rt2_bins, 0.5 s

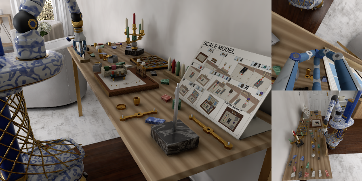R 449 194 847, 5 5 -100, 34 94 6, 11, tips 0 -12 146, 12 7 146, -13 7 146. Base. Camera -307 -1196 1231, 62 67 -40, 73 -68 0

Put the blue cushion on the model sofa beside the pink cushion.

0 64 143 162 125 128 192 255 128 128 128 128 128 128 128 128 128 128 128 128
